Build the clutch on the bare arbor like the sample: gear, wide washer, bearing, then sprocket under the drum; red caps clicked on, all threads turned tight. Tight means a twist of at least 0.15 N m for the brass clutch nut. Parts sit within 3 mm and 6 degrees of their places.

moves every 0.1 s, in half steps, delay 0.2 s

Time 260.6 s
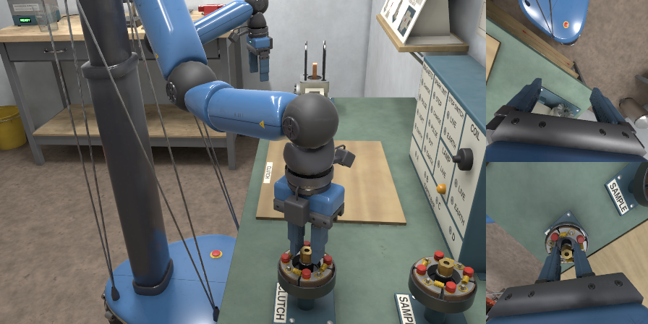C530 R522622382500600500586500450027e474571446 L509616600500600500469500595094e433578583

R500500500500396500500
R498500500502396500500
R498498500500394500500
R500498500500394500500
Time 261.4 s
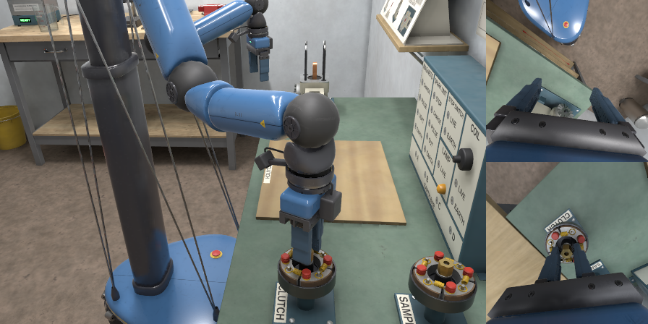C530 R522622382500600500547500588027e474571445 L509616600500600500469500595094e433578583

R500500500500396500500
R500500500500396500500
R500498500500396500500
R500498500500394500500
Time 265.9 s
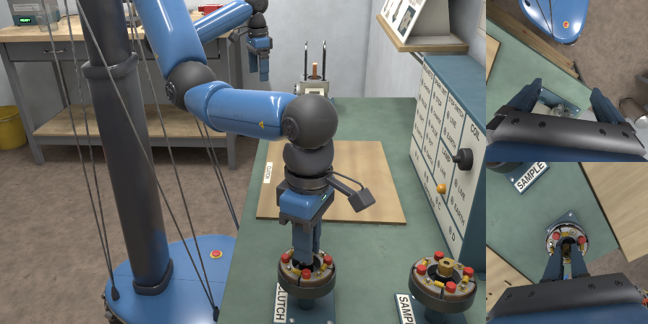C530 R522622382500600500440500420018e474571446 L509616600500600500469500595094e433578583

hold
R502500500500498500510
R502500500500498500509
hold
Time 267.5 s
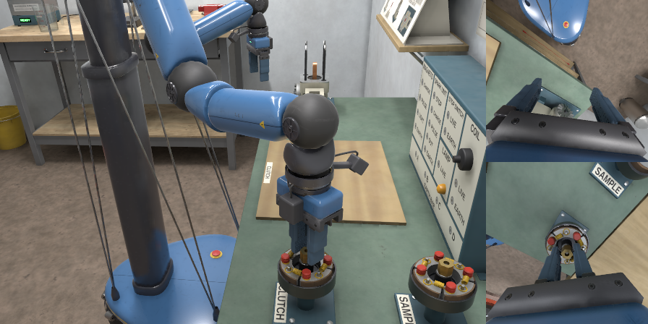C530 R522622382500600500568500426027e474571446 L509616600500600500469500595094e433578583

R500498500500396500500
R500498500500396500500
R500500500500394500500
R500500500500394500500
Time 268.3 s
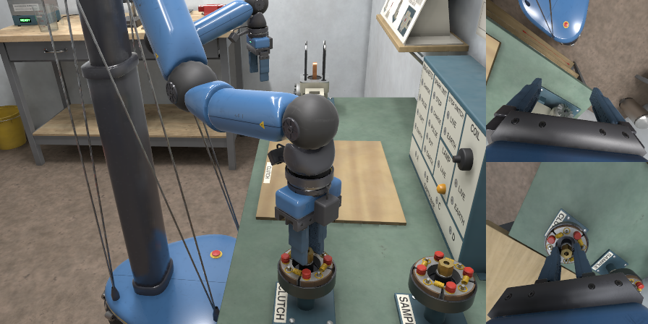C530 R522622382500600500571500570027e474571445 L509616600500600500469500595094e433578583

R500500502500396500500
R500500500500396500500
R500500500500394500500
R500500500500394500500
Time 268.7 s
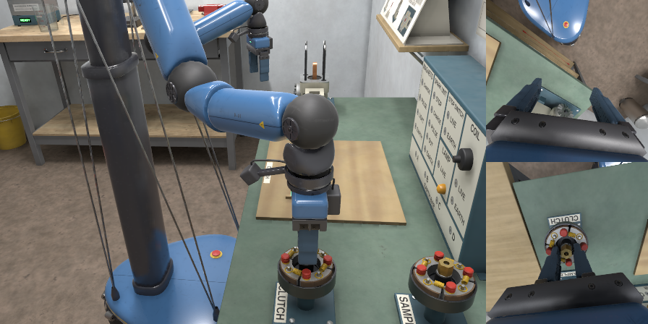C530 R522622382500600500498500600027e474571445 L509616600500600500469500595094e433578583

R500500500500396500500
R500498500500396500500
R500498500500396500500
R500500500500406500500
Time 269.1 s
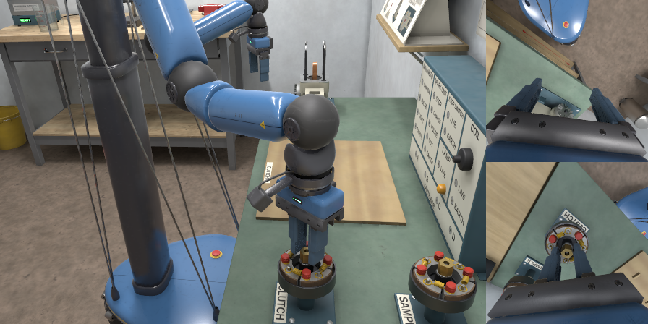C530 R522622382500600500427500568027e474570445 L509616600500600500469500595094e433578583

R500500500500444500500
R500500500500482500500
hold
R500500500500500498482
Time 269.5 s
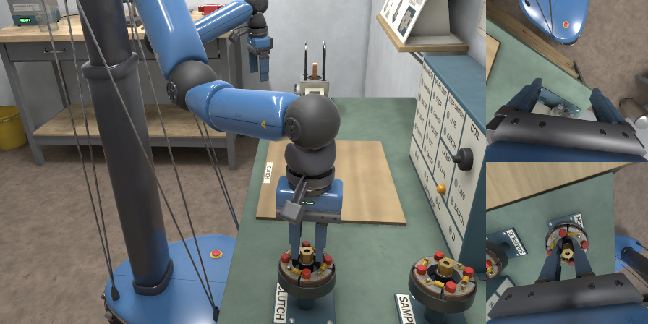C530 R522622382499600500402499520027e475570445 L509616600500600500469500595094e433578583

hold
hold
hold
hold
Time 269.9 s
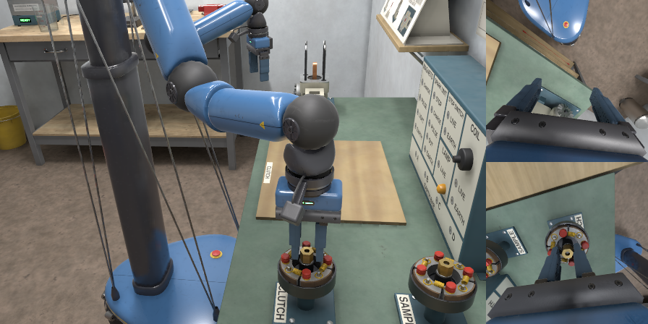C530 R522622382500600500402500519027e474571445 L509616600500600500469500595094e433578583

hold
R500498500500510500500
R500500500500548500500
R500500500500586500500
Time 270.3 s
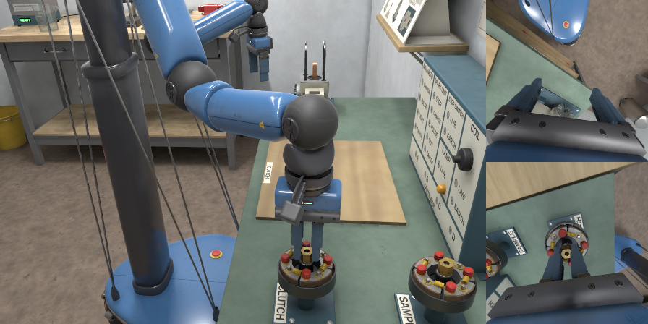C530 R522622382500600500402500520018e474571445 L509616600500600500469500595094e433578583

R500500500500602502500
R500500500500606502500
R500500500500606500500
R500500500500604500500
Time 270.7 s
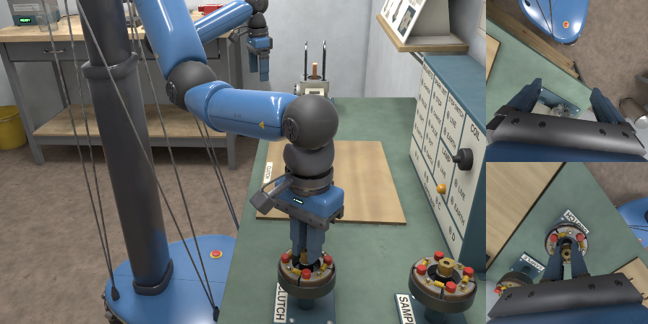C530 R522622382500600500434500575018e474571445 L509616600500600500469500595094e433578583

R500500502500606502500
R500500502500606502500
R500500502500604500500
R500500502500604500500
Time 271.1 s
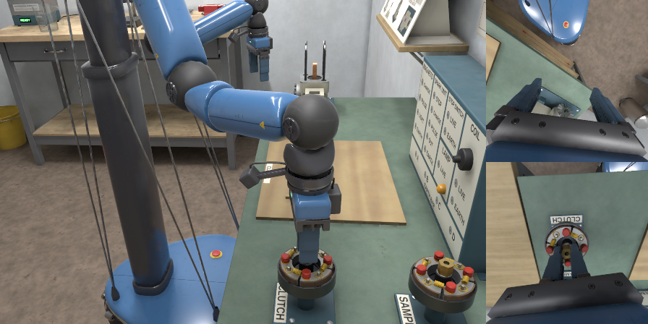C530 R522622382500600500509500600018e474571445 L509616600500600500469500595094e433578583

R500500502500606500500
R500500502500606500500
R500500502500604500500
R500500502500604500500
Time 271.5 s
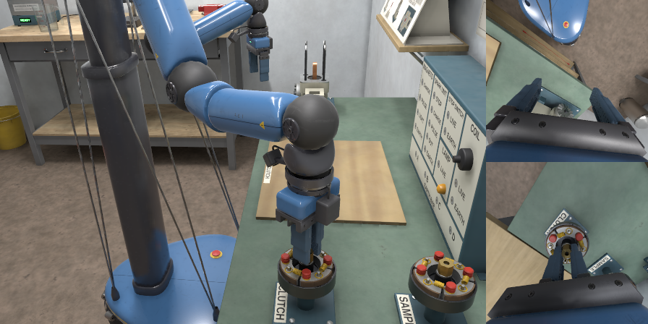C530 R522622382500600500578500563018e474571445 L509616599500600500469500595094e433578583

R500500502500606500500
R500500502500606500500
R500500502500604500500
R500500502500604500500
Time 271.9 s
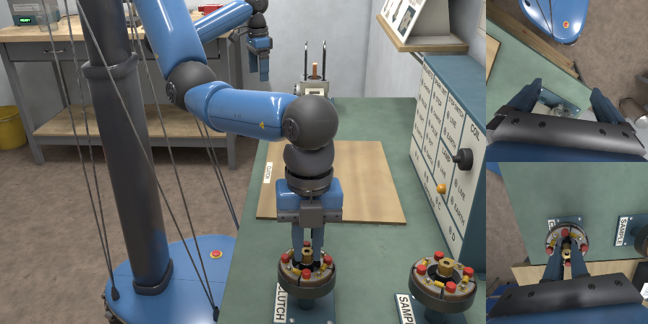C530 R522622382500600500599500487018e474571445 L509616599500600500469500595094e433578583

R502500502500606500500
R502500502500606500500
R502500502500604500500
R502500502500604500500
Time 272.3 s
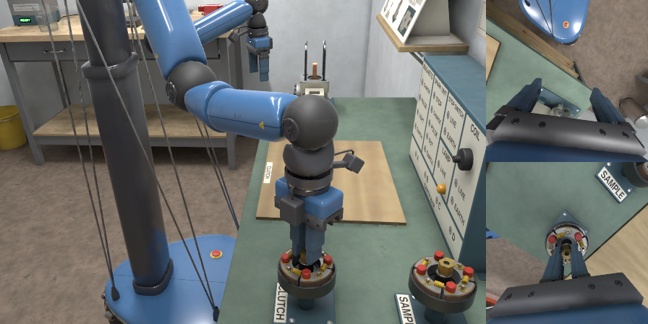C530 R522622382500600500559500420018e474571445 L509616600500600500469500595094e433578583

R502500502500606500500
R502500502500606500500
R502500502500604500500
R502498502500594500500
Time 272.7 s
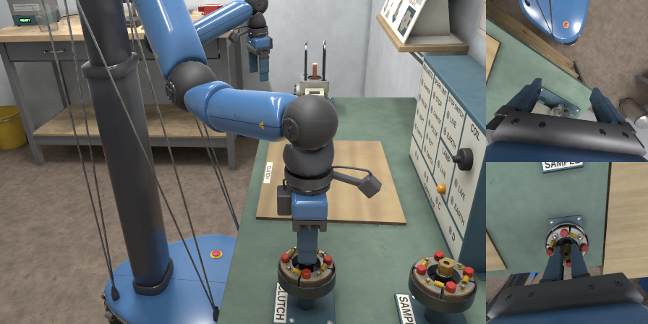C530 R522622382500600500483500401018e474571446 L509616600500600500469500595094e433578583

R502498502500556500500
R502498502500518500500
hold
hold
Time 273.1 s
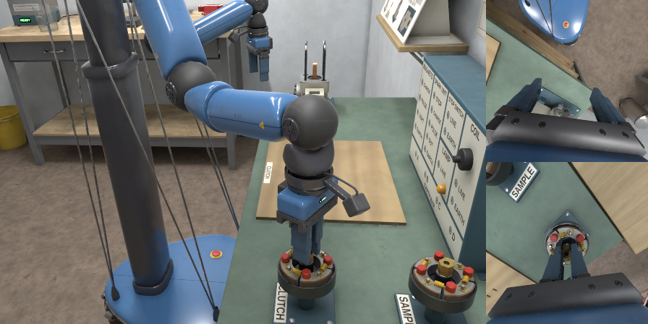C530 R522622382500600500434500425018e474571446 L509616599500600500469500595094e433578583

R502498500500500500510
R502498500500498500509
R502498500500498500500
hold
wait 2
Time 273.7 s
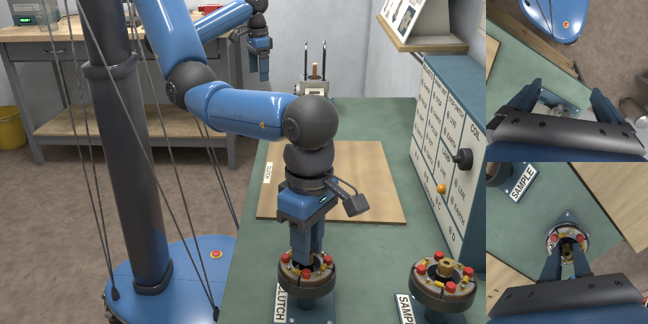C530 R522622382500600500434500425028e474571446 L509616600500600500469500595094e433578583

R498500500500490500500
R498500500500450500500
R500500500500412500500
R500500500500398500500
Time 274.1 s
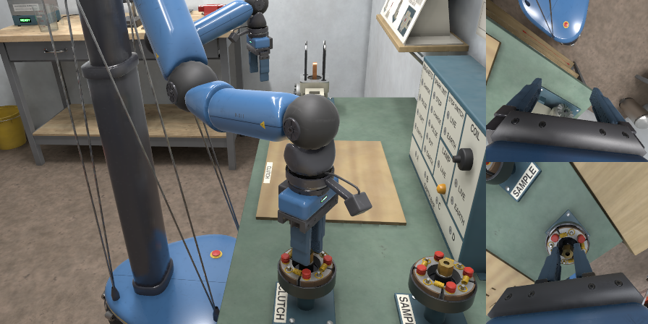C530 R522622382500600500441500419027e474571446 L509616600500600500469500595094e433578583

R500500500500396500500
R500500500500396500500
R500498500500396500500
R500498500500394500500
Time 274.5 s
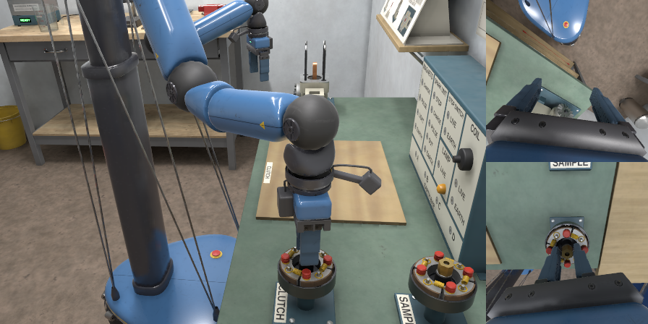C530 R522622382500600500514500401027e474571446 L509616600500600500469500595094e433578583

R500500500500394500500
R500500500502396500500
R500500502502396500500
R500498500500394500500
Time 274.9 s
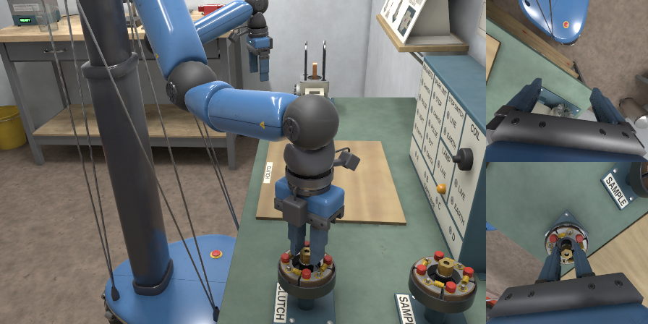C530 R522622382500600500581500442027e474571446 L509616600500600500469500595094e433578583

R498500500500394500500
R500500500500396500500
R500500500500396500500
R500498500500394500500
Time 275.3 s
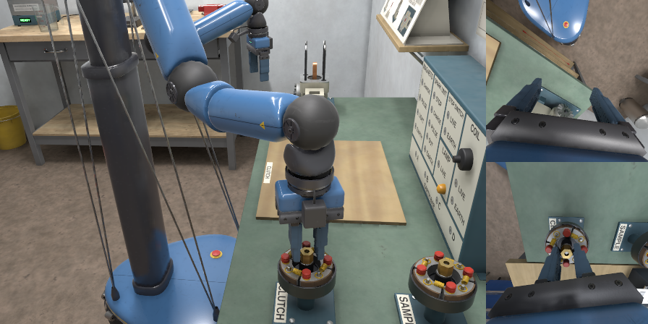C530 R522622382500600500598500518027e474571445 L509616600500600500469500595094e433578583

R500498500500394500500
R500500500500396500500
R500500500500396500500
R500500502500394500500
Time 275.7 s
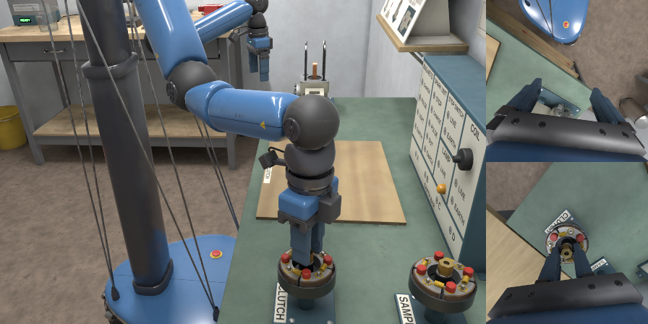C530 R522622382500600500555500583027e474570445 L509616600500600500469500595094e433578583

R500500502500394500500
R498500500500396500500
R498498500500396500500
R500498500500396500500
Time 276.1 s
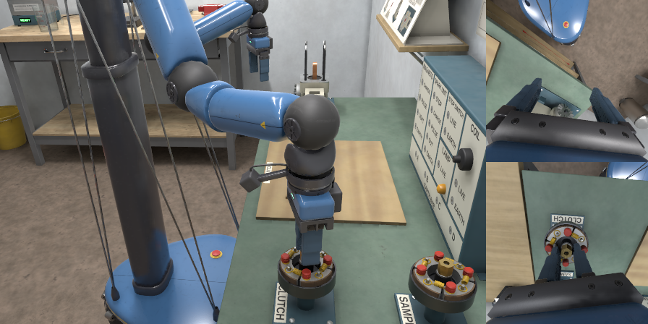C530 R522622382500600500478500598027e474571445 L509616600500600500469500595094e433578583

R500500500500394500500
R500500500500394500500
R500500500500406500500
R500500500500444500500
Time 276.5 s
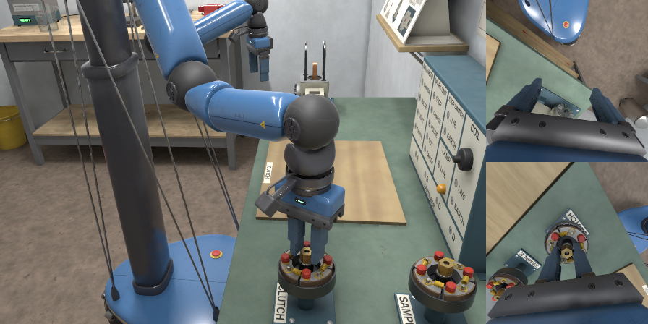C530 R522622382500600500414500552027e474571446 L509616600500600500469500595094e433578583

hold
hold
R500498500500500500482
hold
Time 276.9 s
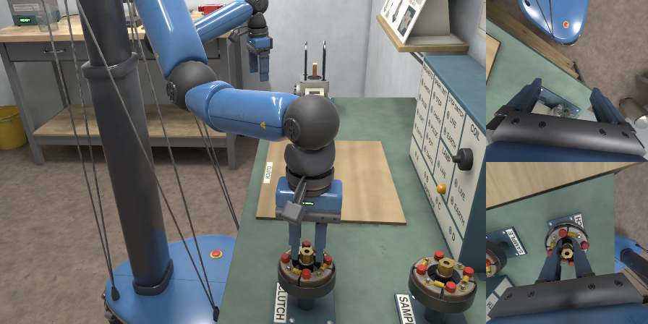C530 R522622382500600500402500519027e474571446 L509616600500600500469500595094e433578583

hold
hold
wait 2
R500500500500512500500
R500500500500550500500
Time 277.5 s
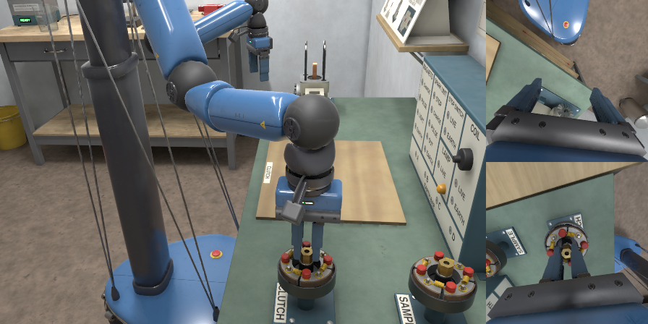C530 R522622382499600500402499519018e474571445 L509616600500600500469500595094e433578583

R500500500500588500500
R500500500500604500500
R500500500500608500500
R500500500500608500500
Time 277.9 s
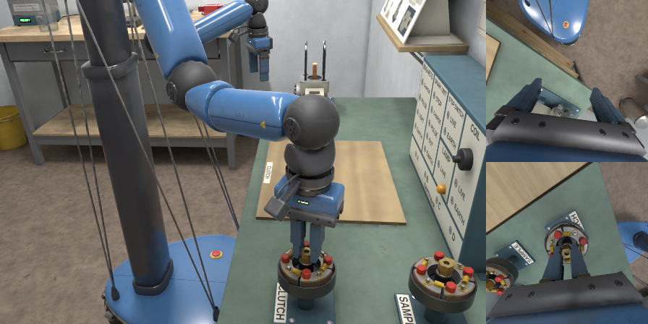C530 R522622382499600500415499553018e474571445 L509616600500600500469500595094e433578583

R500500500500608500500
R500500500500608500500
R500500500498608500500
R500500502498608500500
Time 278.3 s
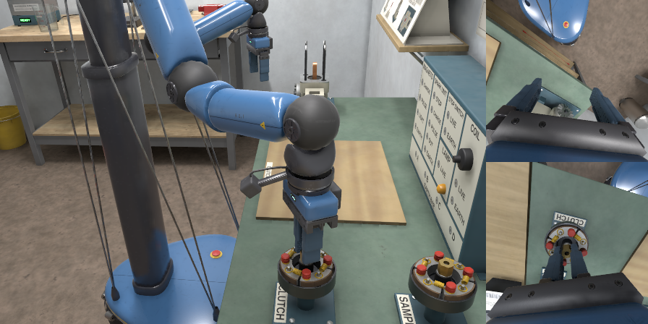C530 R522622382500600500481500598018e474570445 L509616600500600500469500595094e433578583

R500500502500606500500
R500500502500606500500
R500500502500608500500
R500500502500608500500
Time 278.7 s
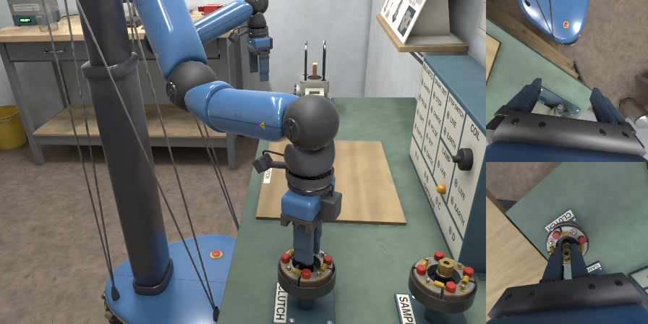C530 R522622382500600500559500581018e474571445 L509616599500600500469500595094e433578583

R500500502500608500500
R500500502500608500500
R500500502500608500500
R500500502500606500500
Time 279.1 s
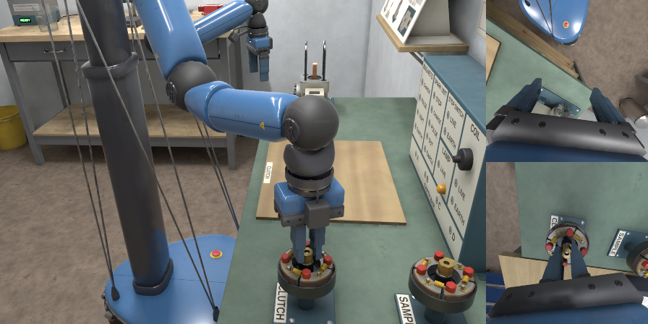C530 R522622381500600500599500511018e474571445 L509616599500600500469500595094e433578583

R500500502500606500500
R502500502500608500500
R502500502500608500500
R502500502500608500500
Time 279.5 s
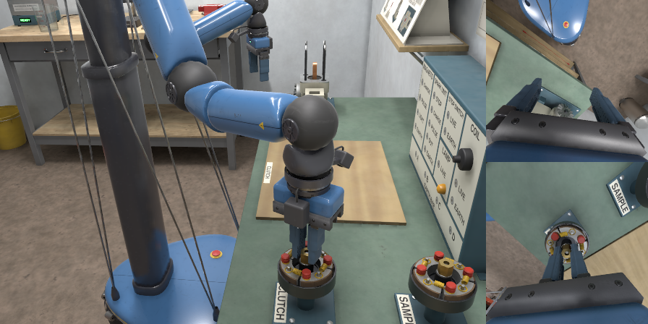C530 R522622382500600500576500435018e474571445 L509616600500600500469500595094e433578583

R502500502500600500500
R502500502500576500500
R502500502500552500500
R502500502500542500500
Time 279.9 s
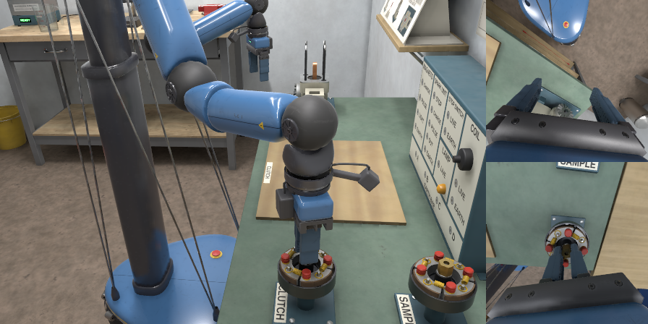C530 R522622382500600500506500400018e474571446 L509616600500600500469500595094e433578583

R502500502500540500500
R502500502500542500500
R502500502500542500500
R502500502500542500500
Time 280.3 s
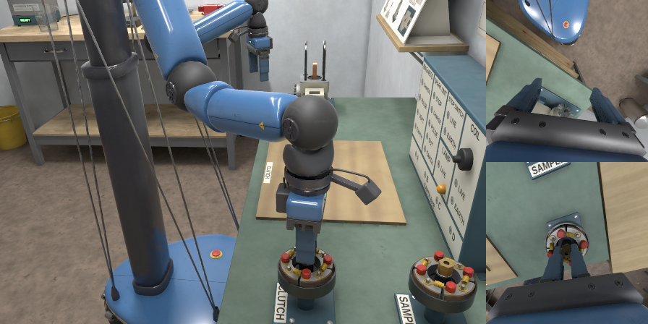C530 R522622382500600500471500404018e474571446 L509616600500600500469500595094e433578583

R502500502500540500500
R500500502502524500500
R500500502502510500500
R500500502500504500500
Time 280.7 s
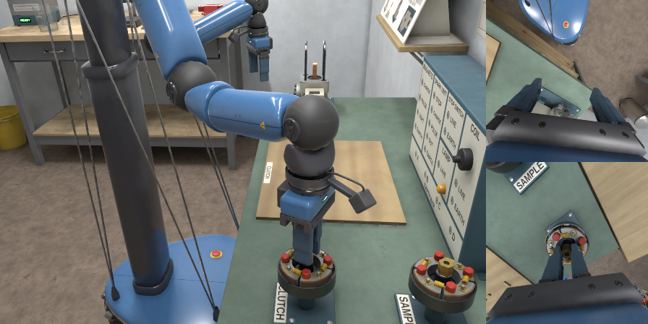C530 R522622382500600499444499417020e474571446 L509616599500600500469500595094e433578583

hold
R500500502500502500516
hold
hold
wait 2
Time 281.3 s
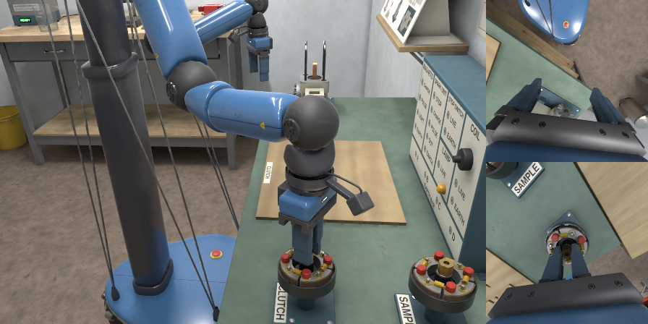C530 R522622382500600500441500419020e474571445 L509616600500600500469500595094e433578583

hold
R500496500
R500486500
R500474500500500500524
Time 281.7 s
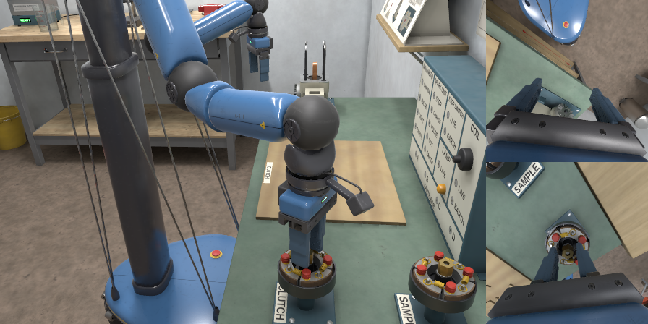C530 R522623382500600500441500419036e474571446 L509616600500600500469500595094e433578583

R500456500
R500442500
R500438500
R500444500
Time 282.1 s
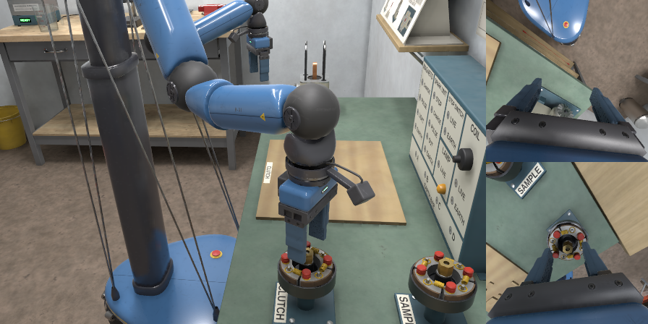C530 R522617382500600500441500419060e475570445 L509616600500600500469500595094e433578583

R500460500
R500476500
R500490500
hold
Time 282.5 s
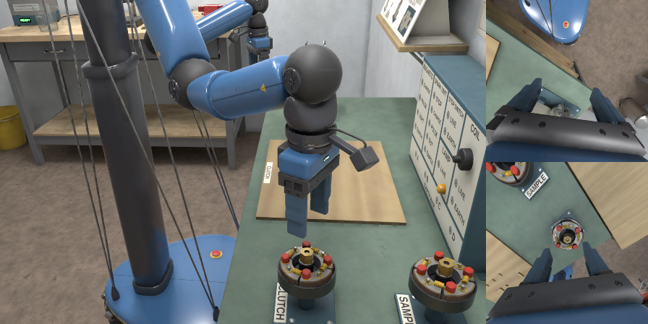C530 R522605382500600500441500419060e476569443 L509616600500600500469500595094e433578583

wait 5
R498500500
hold
R500500500
hold
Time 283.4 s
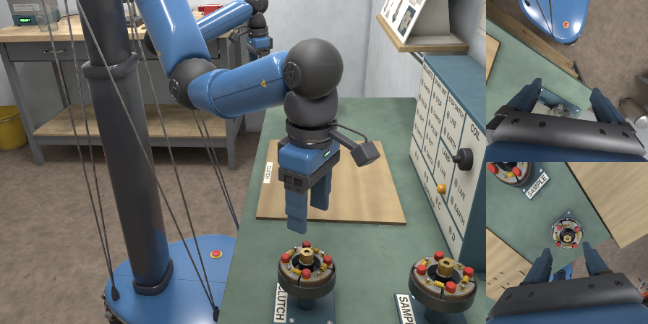C530 R522604382500600500441500419060e476569443 L509616600500600500469500595094e433578583

hold
hold
hold
hold
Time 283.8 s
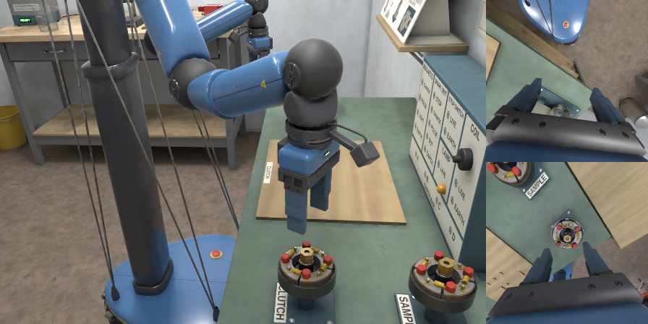C530 R522604382500600500441500419060e476569443 L509616600500600500469500595094e433578583

hold
hold
hold
hold
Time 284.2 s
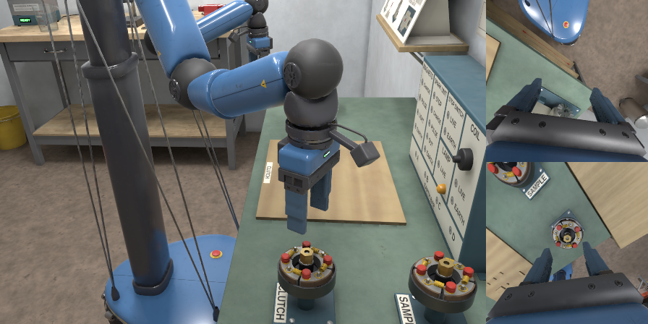C530 R522604382500600500441500419060e476569443 L509616600500600500469500595094e433578583

done
